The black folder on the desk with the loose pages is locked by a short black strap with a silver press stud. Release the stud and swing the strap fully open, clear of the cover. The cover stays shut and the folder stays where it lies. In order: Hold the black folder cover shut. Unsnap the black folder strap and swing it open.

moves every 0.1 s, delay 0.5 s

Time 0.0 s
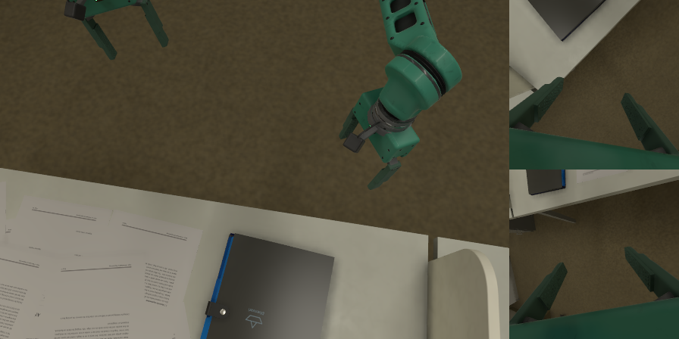C569 R445671378529591469404529497104e460642481 L551686325488599489462505592104e567643424

hold
B505500503
B517500510
B533500520
B547500529
B556500534
B557500534
B550499530
B539499523
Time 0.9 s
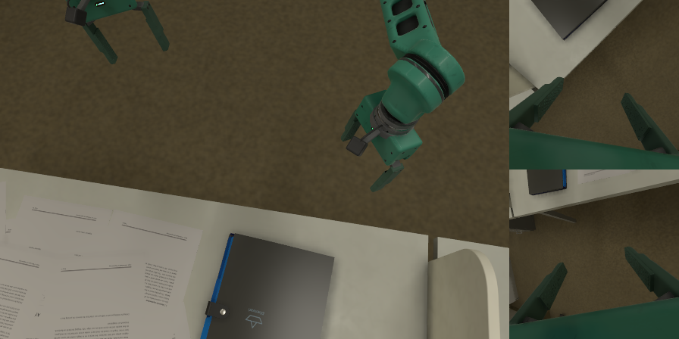C569 R446671374530591470405529495104e459642478 L552686322488599489461505592104e567643422

B521500514
hold
hold
hold
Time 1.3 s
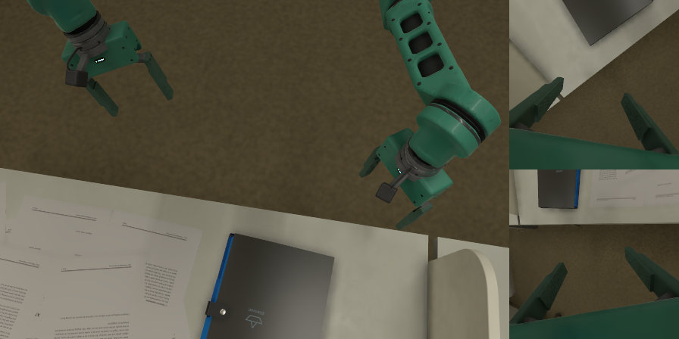C569 R450671344532591473405529486104e454642453 L561685303489599487452506588104e566643406

hold
hold
hold
hold
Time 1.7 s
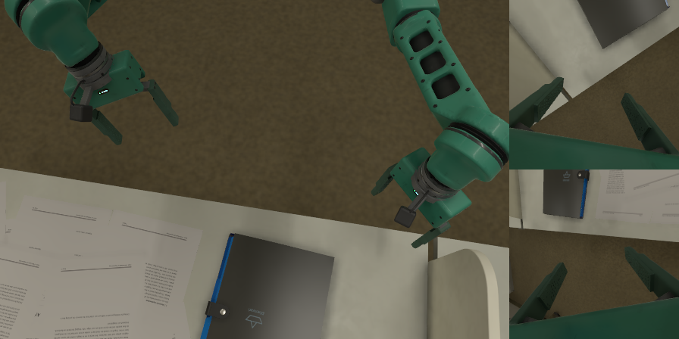C569 R453671335533591474406529482104e452642439 L565686297489599487449505586104e566643398

hold
R504505489500502501474 L493503494497496502460
R509511478500504502500 L486508487495492503460
R514517465500506503500 L479513480492488505460
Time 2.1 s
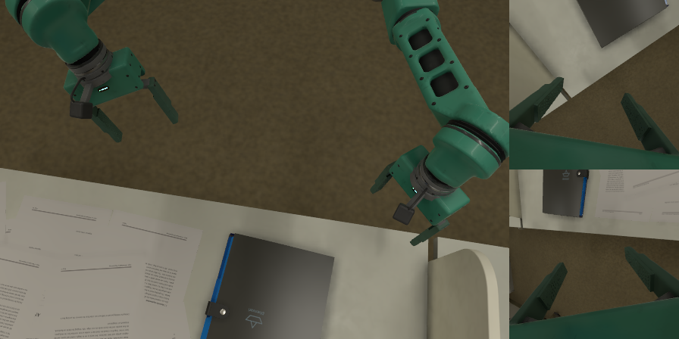C569 R452671335533591474406529483104e452642440 L565686298489599487449505586104e566643398

R517520458499507504500 L476514476490486506500
R519523454498508504500 L474515475488484507460
R519524454498509503500 L474515475488484507460
R518525454497509503500 L475516476488484507460
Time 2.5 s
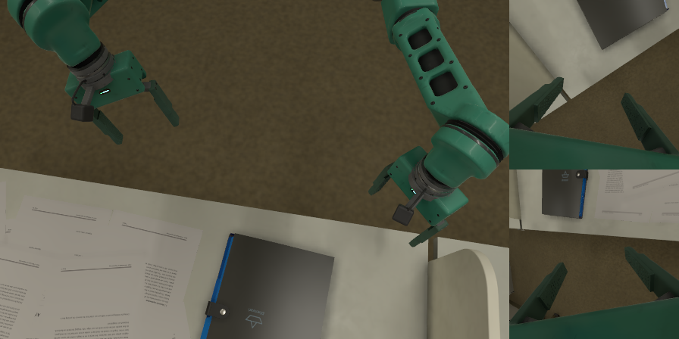C569 R453672333532591474406529484104e451642439 L563686297488598485446506584104e566643398

R518525453496509503500 L476516476488484507460
R519526454494509502500 L477516477488484507460
R518527454492509502500 L478516478488484506460
R518527453489509502500 L479517478488484506460
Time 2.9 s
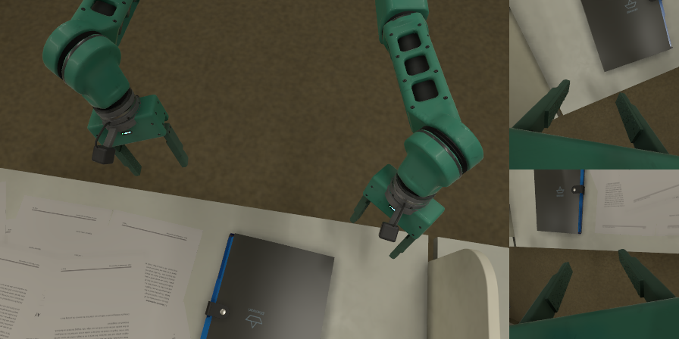C569 R460681317525592470403524493078e448644429 L554692288485594470431512571077e565643400

R517527454487510502500 L480516478488484507463
R516527455485510502500 L482516479488484507500
R515527457484510502500 L482516480488483507500
R513525460483509503500 L483517482488483506500
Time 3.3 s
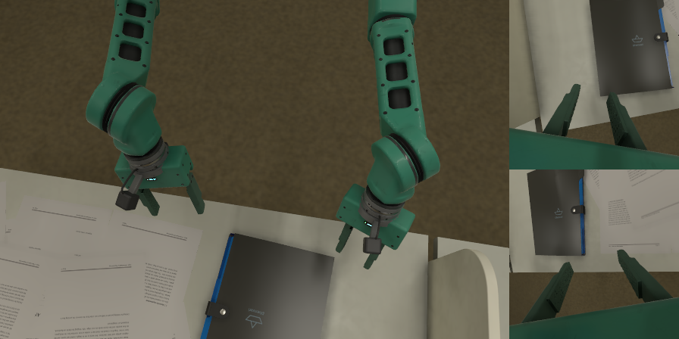C569 R467691299518591463402520504078e447645417 L545698278485587454416514553041e564644402

R512524463483509503500 L483516482487484507500
R510522466482509503500 L485516483488484506500
R509521469482508503500 L486516483488484506500
R508518474484507503500 L487514485489486506500
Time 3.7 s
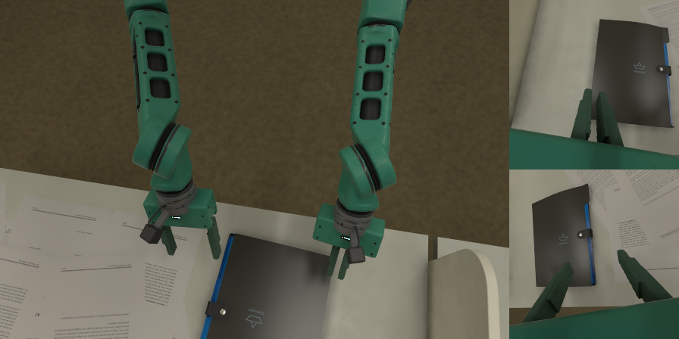C569 R473701281509584447403519513078e449645408 L537705270490578438406513531005e562644401

R507515479487505503500 L489513489491489505500
R505512484490504502500 L492510492493491504500
R504508490493503501500 L495506494495494503500
R501504495496502501500
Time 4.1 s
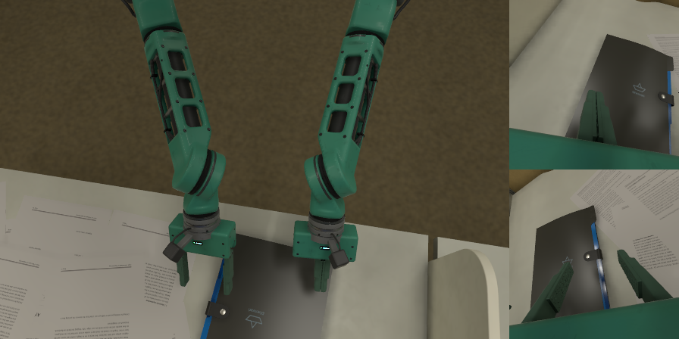C569 R478711266498571429404518521078e453643400 L531711263499567426401508508000e559643398

L500502500
hold
hold
hold
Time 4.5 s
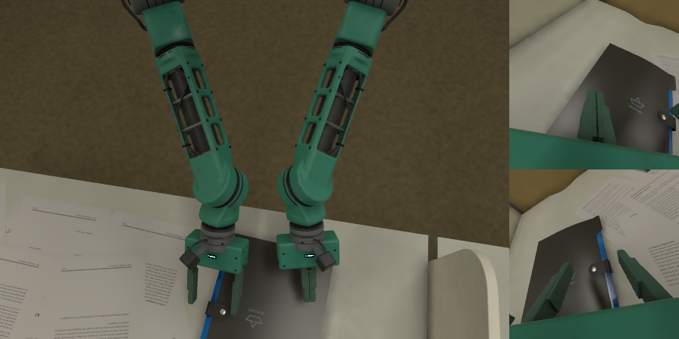C569 R480716259491558419405519525078e457640392 L527716259507558419400501493000e555641391

L500500500500499500500
R500502499500500500483 L501502499
R501512496 L503511495
R501522492 L505520492
R502524491 L504522491
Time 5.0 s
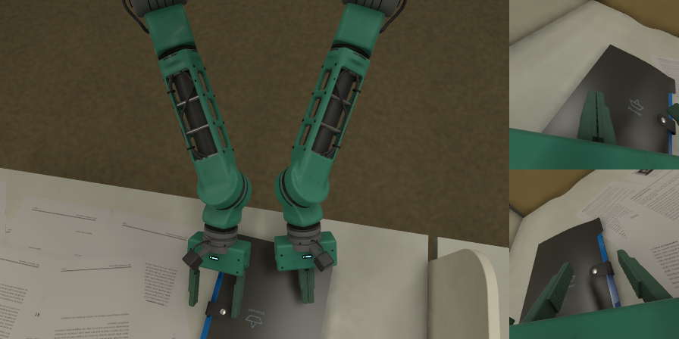C569 R480717258489556418405519525078e458639390 L527717258507557418400500491000e554640390

R500518493 L501517493
R499513497 L499512497
R499510500 L499510500
R500506499 L499506500
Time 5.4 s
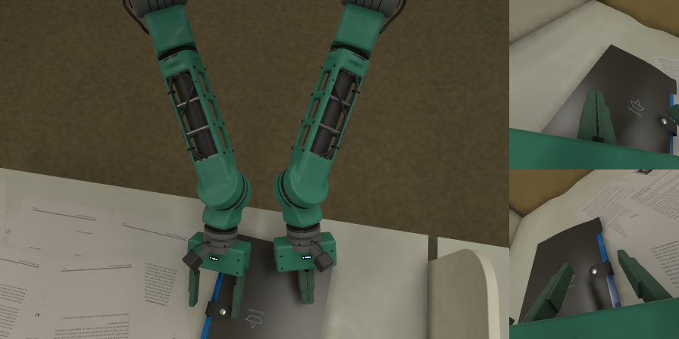C569 R480718257489556418405519525078e459638388 L527718258508557418400500491000e554640388

L500503499
R500502500 L500501499
hold
hold
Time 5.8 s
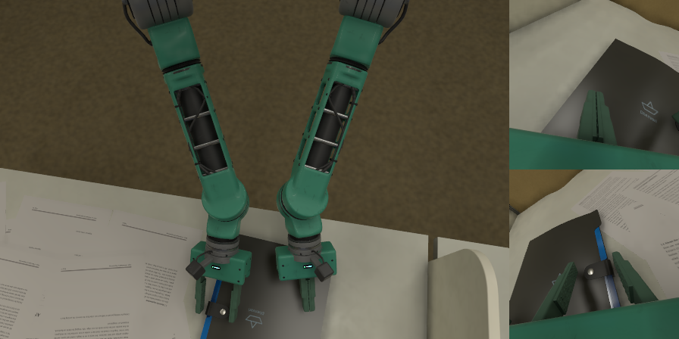C569 R481726255489556418405519525061e462632377 L528725255508557418400500490000e551636380

hold
hold
hold
L500501501
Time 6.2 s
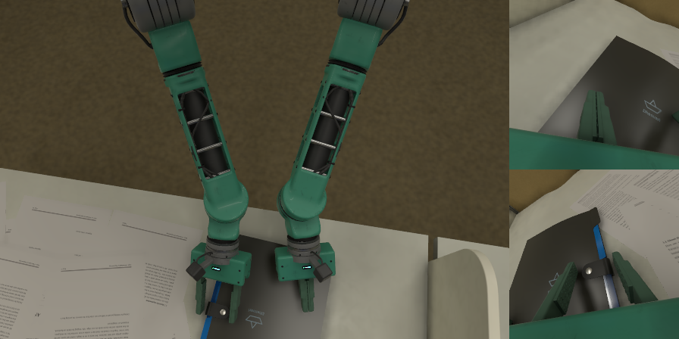C569 R481727254490556418405519525061e464629374 L528727255508557418400500490000e550634378

hold
hold
R499502501500500500481
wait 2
R499502501501500501500
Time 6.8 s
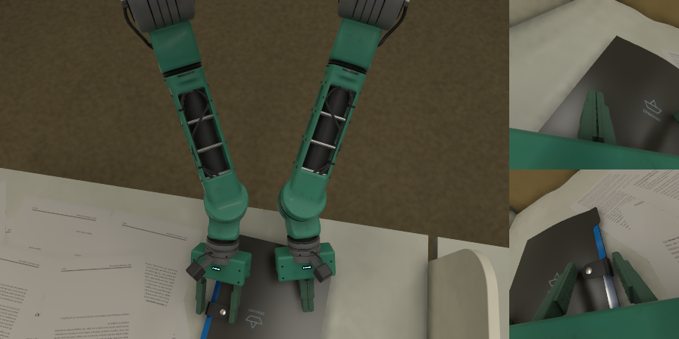C569 R481727254490556418405519525060e464629373 L528727255508557418400500490000e550634378

hold
hold
hold
hold
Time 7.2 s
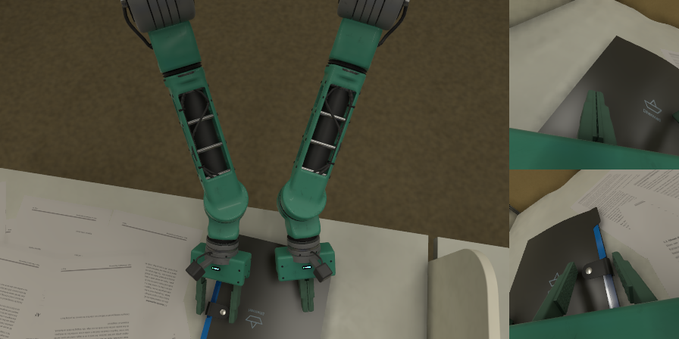C569 R481727254490555417405520525060e464629373 L528727255508557418400500490000e550634378

hold
R500500502500500498500
R500499502499500496500
R500499502499500493500
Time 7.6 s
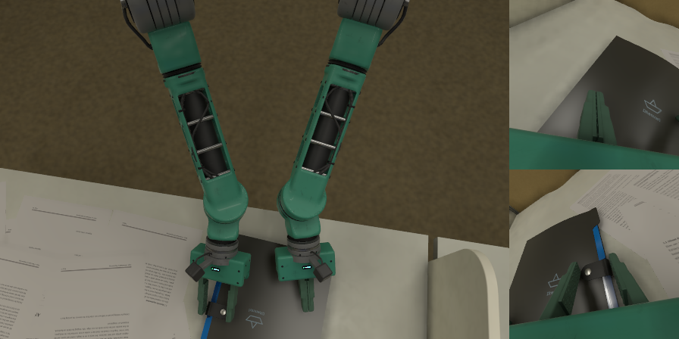C569 R480727254490556418405519525049e464629373 L528727255508557418400500490000e550634378

R500498501498499493500
R500499501498499493490
R500499501499499495500
R500499501499499497500
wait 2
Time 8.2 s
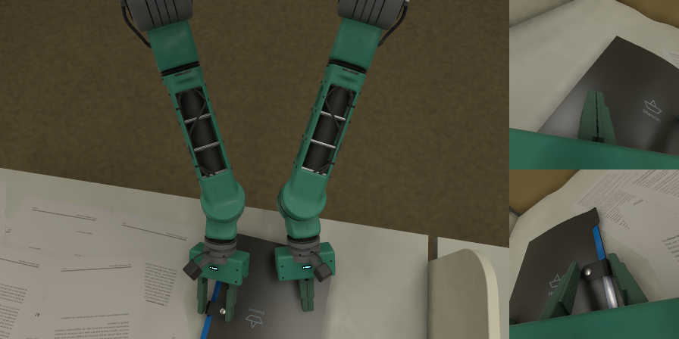C569 R480727254492555417406524525049e462631376 L528727255508557418400500490000e550634378

hold
hold
hold
R501500500500499500510
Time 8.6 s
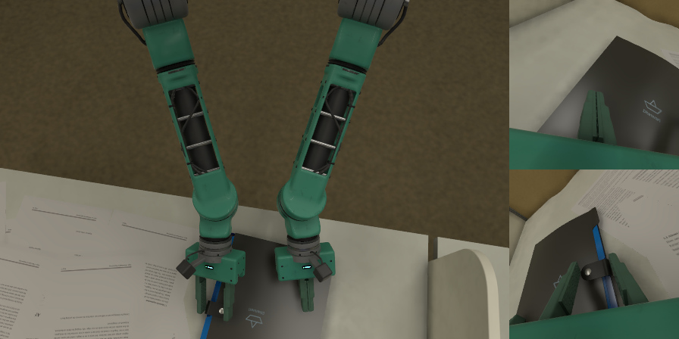C569 R480727254496555416408531525049e460633378 L528727255508557418400500490000e550634378

R501500500500499500507
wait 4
R496497501500500502500
R491491502501500506500
R485488504503500511500
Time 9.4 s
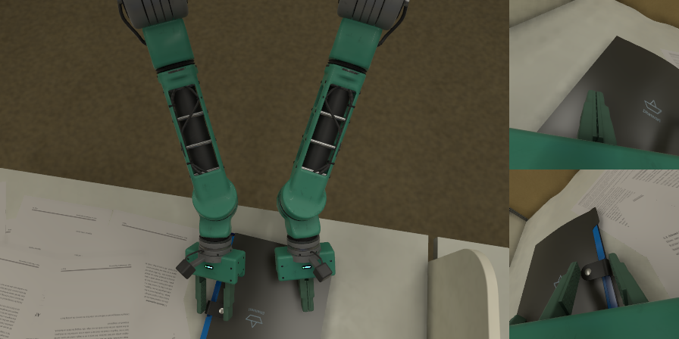C569 R480727254496554416408531524051e460633378 L528727255508557418400500490000e550634378

R481487505504500515500
R478489506504500516500
R477492506504500515500
R479495506503500512500
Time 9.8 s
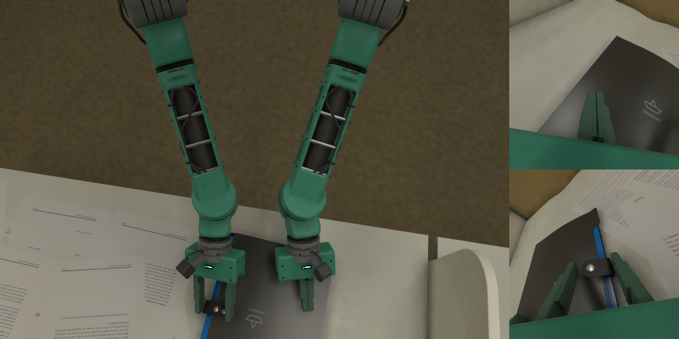C569 R480726255496554416408530524056e460634379 L528727255508557418400500490000e550634378

R484497504502500509500
R490498502501500505500
R494500501
R496500501
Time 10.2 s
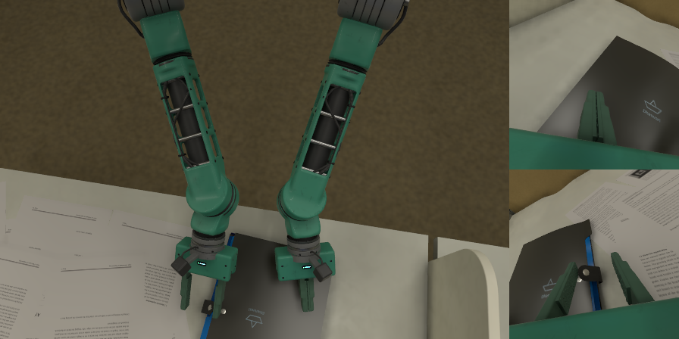C569 R472721257485557419404511525056e458638386 L528727255508557418400500490000e550634378

R498500501
hold
hold
R503493502500500500540 L501494501500500500540
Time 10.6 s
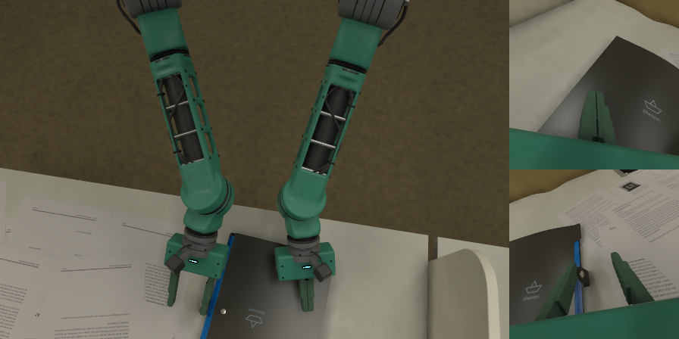C569 R466720258480557421403500525056e456639388 L528727255508557418400500490000e550634378

R506485504500500500540 L502485503500500500540
R510474511500500500540 L504472510500500500540
R511467519500500500540 L506464519500500500540
R512461528500500500540 L507460530500500500540
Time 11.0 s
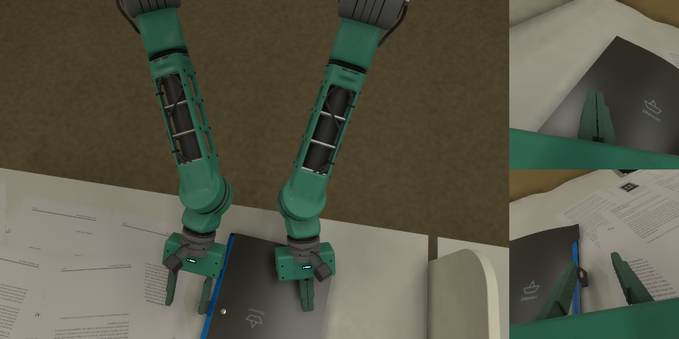C569 R466720258479557421403500525056e456639389 L528727255508557418400500490000e550634378

R511463536500500500538 L508460537500500500540
R511466539 L510463539500500500540
R509472539 L511469538500500500540
R507479531 L509477531499500500540
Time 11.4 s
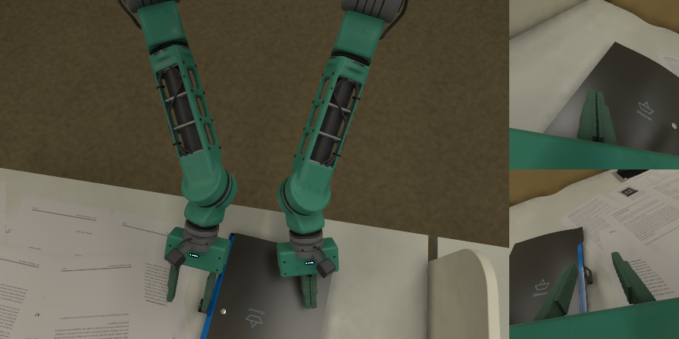C569 R468713261479557420403500525062e455641393 L529720257508557419400500490003e553638385

R505486522 L506485522499500500540
R503493511 L503493511500500500540
L502497503500500500540
L500499499500500500535
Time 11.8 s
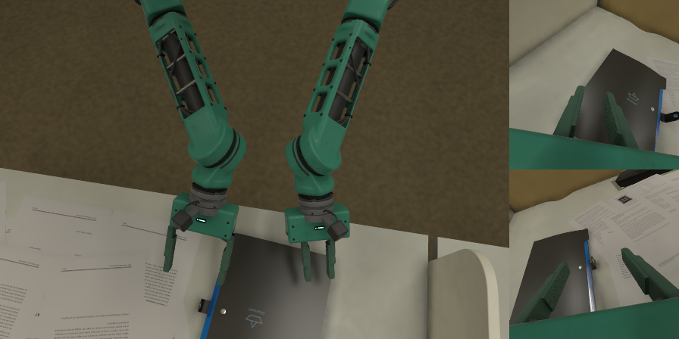C569 R473699275480557421403500525097e451645409 L532705272507558419400500491037e561645406

hold
R500500500 L500500500
hold
hold
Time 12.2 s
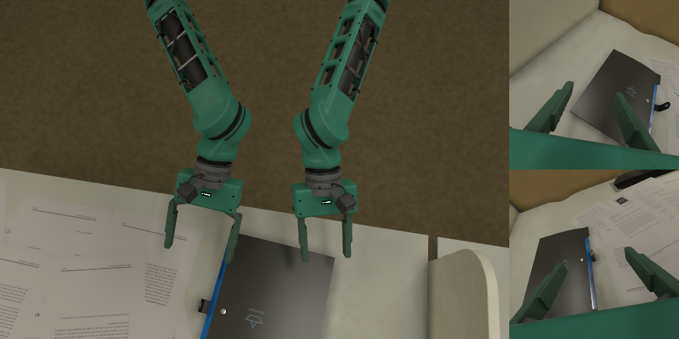C569 R475694283480557421403500525104e448645418 L534700280507558419400500491073e565646417

hold
hold
hold
hold
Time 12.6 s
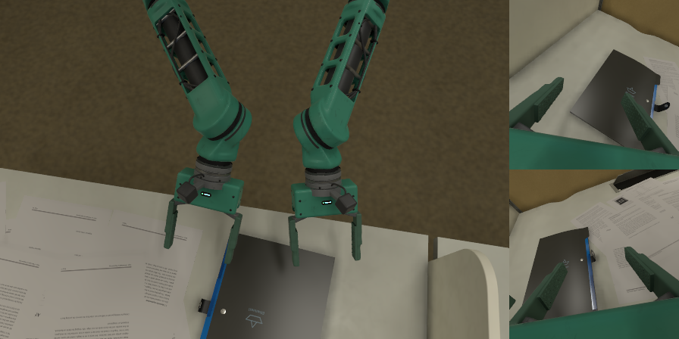C569 R475694282479557420403500525104e448645418 L534700279507558419400500491104e565646417

hold
hold
hold
hold
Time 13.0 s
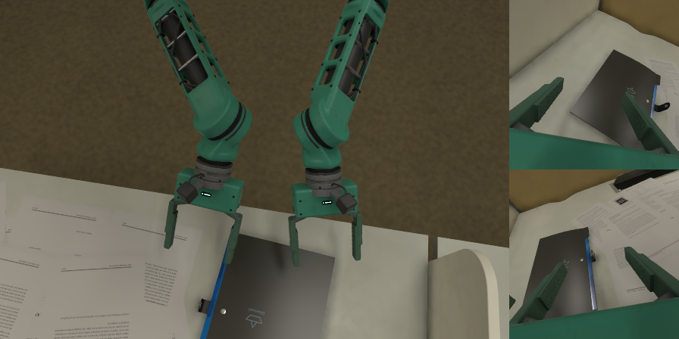C569 R475694282479557420403500525104e448645418 L534700279507558419400500491104e565646417

hold
hold
hold
hold
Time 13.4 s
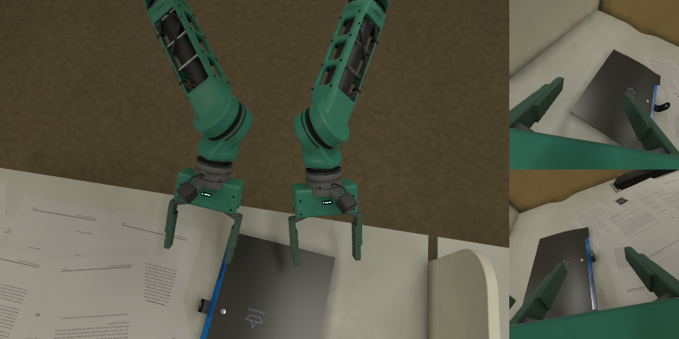C569 R475694282479557420403500525104e448645418 L534700279507558419400500491104e565646417

done
